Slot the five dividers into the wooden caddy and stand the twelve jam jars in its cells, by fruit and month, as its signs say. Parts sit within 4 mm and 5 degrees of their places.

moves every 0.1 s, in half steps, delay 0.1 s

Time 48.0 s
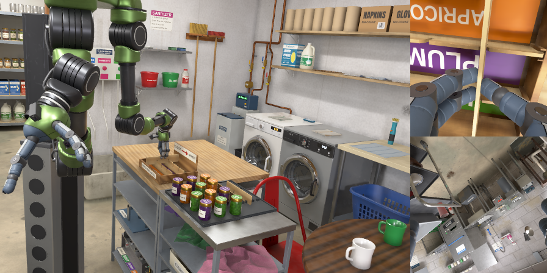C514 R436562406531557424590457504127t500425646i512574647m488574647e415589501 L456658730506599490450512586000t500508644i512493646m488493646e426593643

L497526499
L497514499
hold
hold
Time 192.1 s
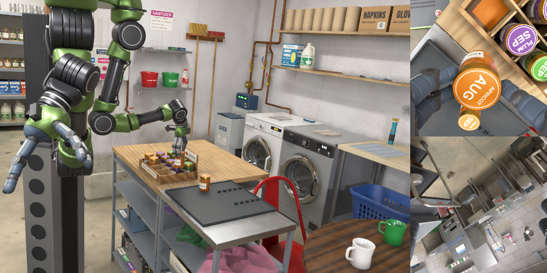C514 R436562406531557424590457504127t500425646i512574647m488574647e415589501 L480633678499600497533503594041t500529645i512471646m488471647e399589623

L389504593501476502500
L400506585501476502500
L414508573500478500500
L438508554500484500500
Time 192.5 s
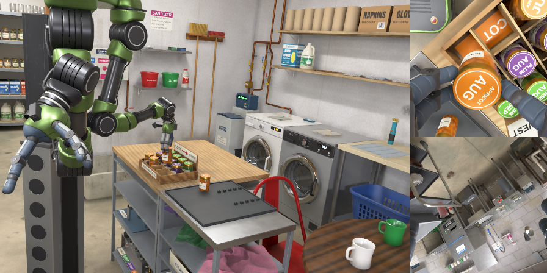C514 R436562406531557424590457504127t500425646i512574647m488574647e415589501 L463634692500600497522503598041t500529645i512471646m488471647e403588613

L459508535
L477506520501494502500
hold
hold
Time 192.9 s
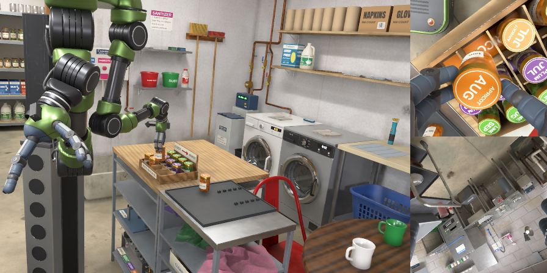C514 R436562406531557424590457504127t500425646i512574647m488574647e415589501 L455635699500600497515503599041t500529645i512471646m488471647e407589611

hold
hold
L498526501501500502500
L498554501
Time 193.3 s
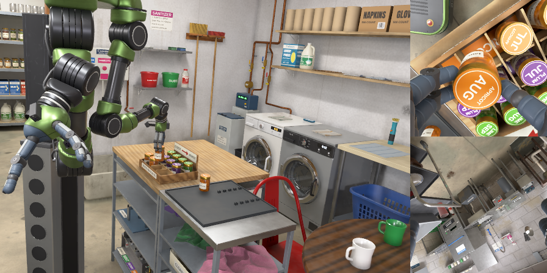C514 R436562406531557424590457504127t500425646i512574647m488574647e415589501 L454635700500600498514502599041t500529645i512471646m488471647e408589611

L498582501501500502500
L498592501
L498584501
L498568501
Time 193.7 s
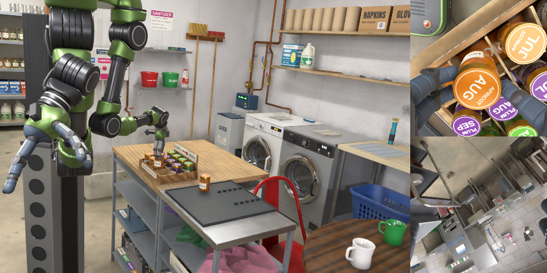C514 R436562406531557424590457504127t500425646i512574647m488574647e415589501 L454648700498600498514502599041t500529645i512471646m488471647e407589611

L498544501
L498528501
L498514501
L498508501t500489498i500509498m500509498
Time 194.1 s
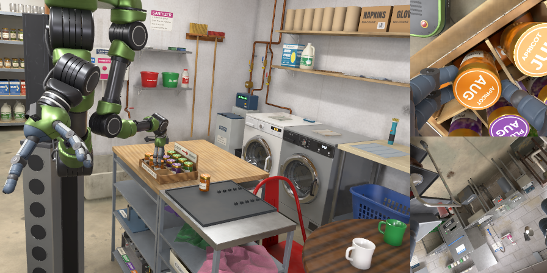C514 R436562406531557424590457504127t500425646i512574647m488574647e415589501 L454656700499600498514502599041t500529645i512471646m488471647e407589611

Lt500496499i500503499m500503499
Lt500501500i500499500m500499500
Lt500502500i500498500m500498500
Lt500503500i500497500m500497500
Lt500503500i500497500m500497500
Lt500503500
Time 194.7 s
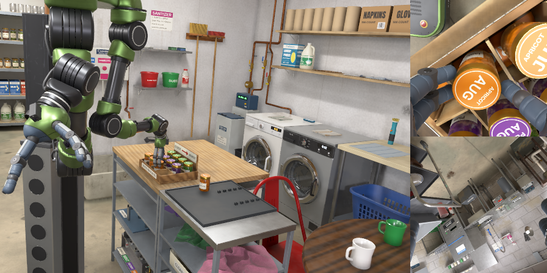C514 R436562406531557424590457504127t500425646i512574647m488574647e415589501 L454656700499600499514502599048t500532645i512468646m488468647e407589611

Lm500498500
hold
Lt500501500
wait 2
L498484501
L502464499t500504500i500497500m500497500
L518444490
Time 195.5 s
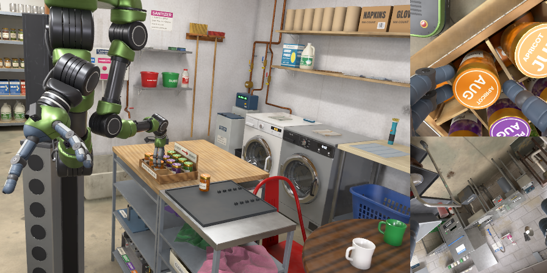C514 R436562406531557424590457504127t500425646i512574647m488574647e415589501 L454655700499600499514502599051t500535645i512466646m488466647e407589611

L537434477500502500500i500497500
L568440458500504500500
L593454441500506500500
L611470429499506498500
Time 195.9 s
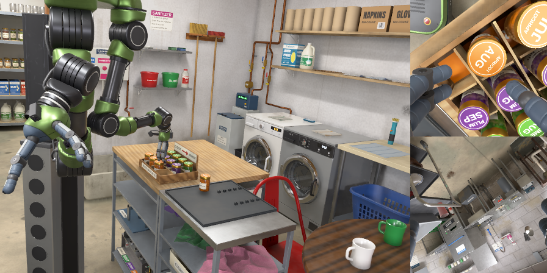C514 R436562406531557424590457504127t500425646i512574647m488574647e415589501 L461646696498600499515501599058t500538645i512464646m488464646e404589612

L618482424499506498500
L621490422499506498500
L621496422501506497500
L623500421501506497500
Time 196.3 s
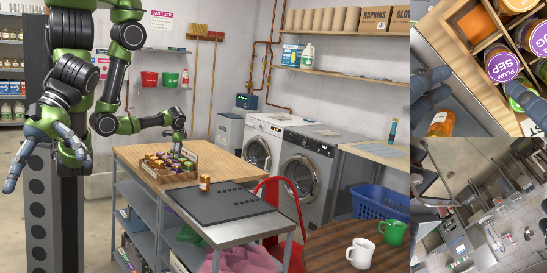C514 R436562406531557424590457504127t500425646i512574647m488574647e415589501 L480642684499600500518501598058t500538645i512463646m488463646e402590623

L621502422499508498500
L621504422499508498500
L618508424
L605514431499504498500
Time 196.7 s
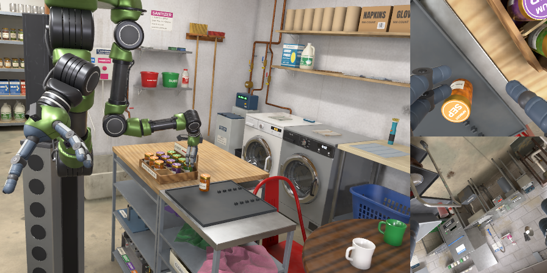C514 R436562406531557424590457504127t500425646i512574647m488574647e415589501 L500643671499600500522500597058t500538645i512463646m488463646e411593633

L587518443499504498500
L560520459
L535520476
hold
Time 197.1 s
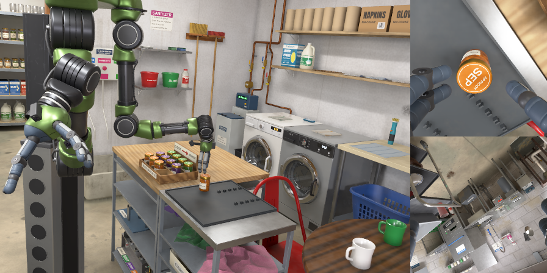C514 R437562406531557424590457504127t500425646i512574647m488574647e415589501 L514646662500600500524500597058t500538645i512463646m488463646e423593636

hold
hold
hold
hold
L499518503
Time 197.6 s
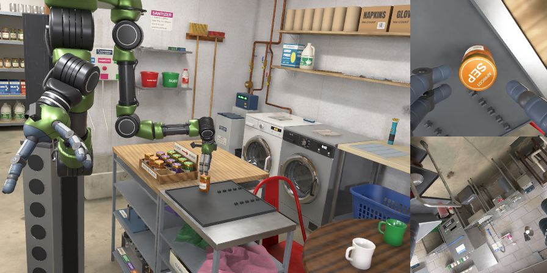C514 R436562406531557424590457504127t500425646i512574647m488574647e415589501 L515647661500600500524500597058t500538645i512463646m488463646e425593636

L499534503
L498544504
L498542504t500497500i500503500m500503500
L498534501t500496500
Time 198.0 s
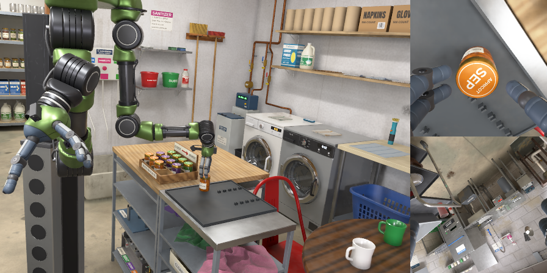C514 R436562406531557424590457504127t500425646i512574647m488574647e415589501 L515652662500600500524500597058t500538645i512463646m488463646e425593636

L498524501t500497500
Lt500495500i500504500m500504500
Lt500500501i500501500m500501500
hold
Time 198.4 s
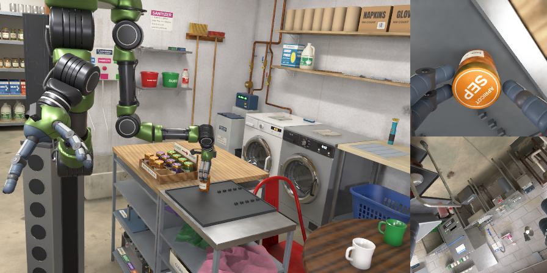C514 R436562406531557424590457504127t500425646i512574647m488574647e415589501 L515656662500600500524500597050t500534645i512467646m488467647e425593636

Lt500497500i500504500m500504500
Lt500495500i500505500m500505500
Lt500495500
Lt500495500i500499500m500505500
Lt500497499i500502499m500502499
Lt500491497i500508498m500507498
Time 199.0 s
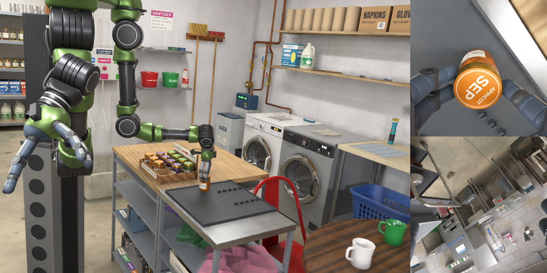C514 R436562406531557424590457504127t500425646i512574647m488574647e415589501 L515656662500600500524500597044t500531646i512469647m488470647e425593636

Lt500486496i500513497m500511497
Lt500485496m500512498
Li500513497m500512497
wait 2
L498482501
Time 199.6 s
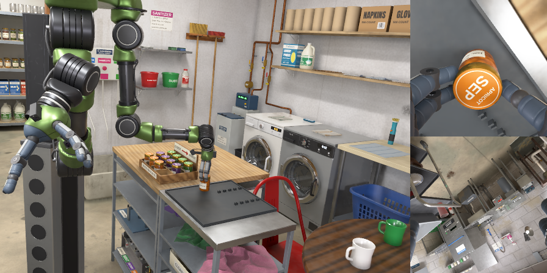C514 R436562406531557424590457504127t500425646i512574647m488574647e415589501 L515656662500600500524500597041t500529645i512471646m488472646e425593636

L498462501
L499432503
L495408503500498500500
L481396511500486500500
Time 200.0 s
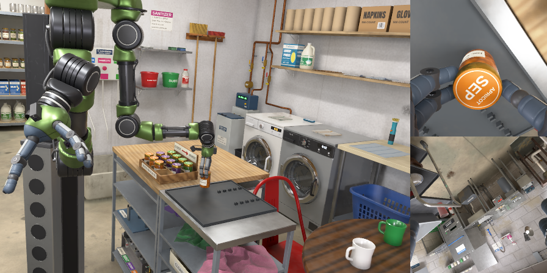C514 R436562406531557424590457504127t500425646i512574647m488574647e415589501 L515650662500600500524500597041t500529645i512471646m488472646e425593636

L461398517500470500500
L441420528498458501500
L428442532498452501500
L423464536498450501500
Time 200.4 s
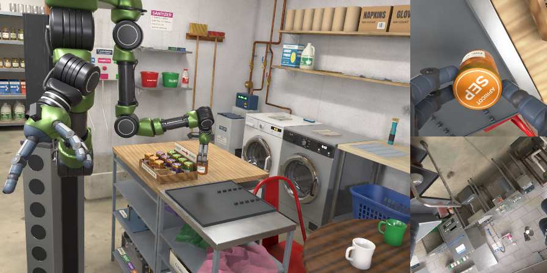C514 R436562406531557424590457504127t500425646i512574647m488574647e415589501 L509635664501600500509500600041t500529645i512471646m488472646e424593636

L421476537500450500500
L424486535500450500500
L424492535498452501500
L426494533498452501500
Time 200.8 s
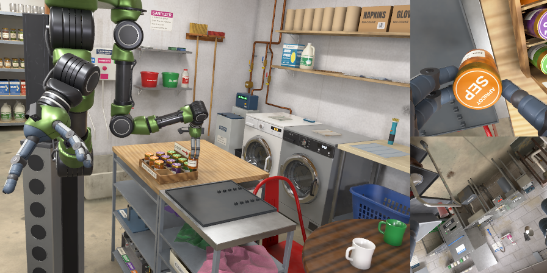C514 R436562406531557424590457504127t500425646i512574647m488574647e415589501 L497631670501600499481501598041t500529645i512471646m488472646e418593635

L426496533498452501500
L427498535500450500500
L426502533500450500500
L424504535500450500500
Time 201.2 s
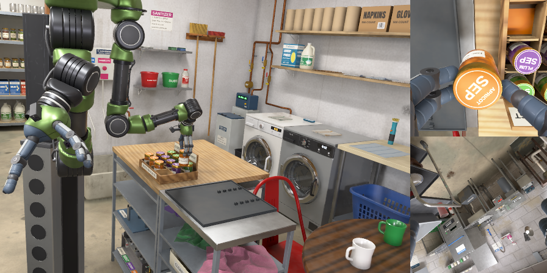C514 R436562406531557424590457504127t500425646i512574647m488574647e415589501 L486631675502600499456502590041t500529645i512471646m488472646e414593633

L423506536498450501500
L419510538498450501500
L418518539498452501500
L424528535500456500500
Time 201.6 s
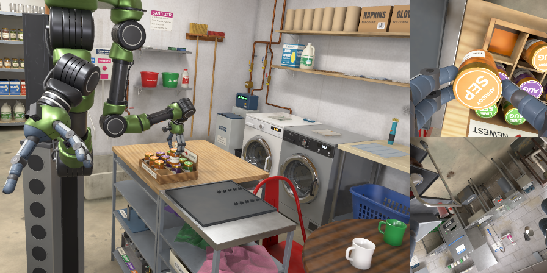C514 R436562406531557424590457504127t500425646i512574647m488574647e415589501 L474632680502600498433503574041t500529645i512471646m488472646e410592629

L435534529500464500500
L455536519501474502500
L472532512501482502500
L487520506
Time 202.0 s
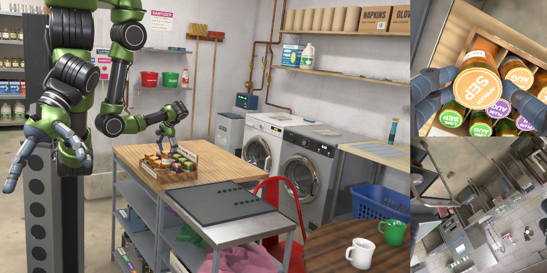C514 R436562406531557424590457504127t500425646i512574647m488574647e415589501 L464638685502600499420503559041t500529645i512471646m488472646e408592625

hold
hold
hold
hold
L498510501500494500500
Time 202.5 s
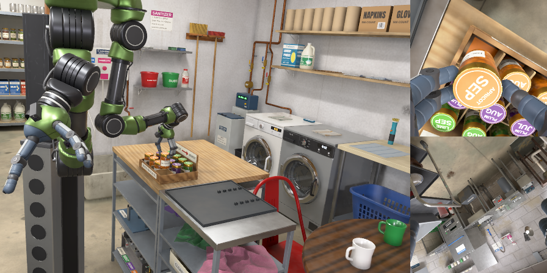C514 R436562406531557424590457504127t500425646i512574647m488574647e415589501 L463640685502600499418502557041t500529645i512471646m488472646e408591625

L500524500501486502500
L500548500501476502500
L500566500501470502500
L498574501500472500500
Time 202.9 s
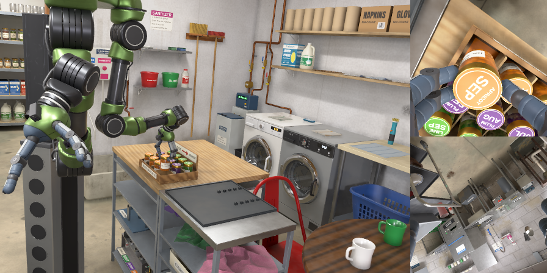C514 R436562406531557424590457504127t500425646i512574647m488574647e415589501 L463644685501600500413501550041t500529645i512471646m488472646e408592625

L497568502500480500500
L497550502
L497532502
L498516501
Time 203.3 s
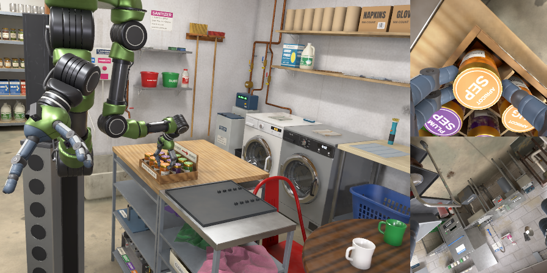C514 R436562406531557424590457504127t500425646i512574647m488574647e415589501 L463655685501600500409501540041t500529645i512471646m488472646e410592626

L498508501t500489497i500509498m500509498
Lt500496499i500503499m500503499
Lt500501500i500499500m500499500
Lt500502500i500498500m500498500
Lt500503500i500497500m500497500
L498502501t500503500i500497500m500497500
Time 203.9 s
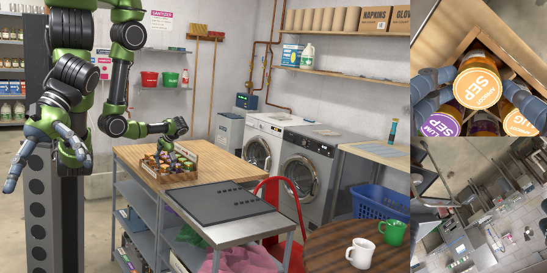C514 R436562406531557424590457504127t500425646i512574647m488574647e415589501 L463656685501600500409501540047t500532645i512468646m488469646e410592626

hold
Lm500498500
Lt500501500m500498500
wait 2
L498484501
L498466501t500501500
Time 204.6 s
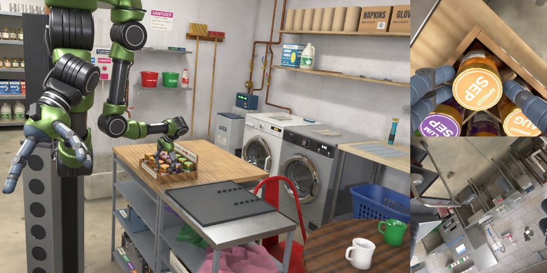C514 R436562406531557424590457504127t500425646i512574647m488574647e415589501 L463656685501600500409501540051t500534645i512467646m488466646e410592626

L498444501500510500500
L500430500500524500500t500505500i500495500m500496500
L504420499500536500500t500513500i500487500m500487500
L514414495500546500500t500513500i500486500m500486500
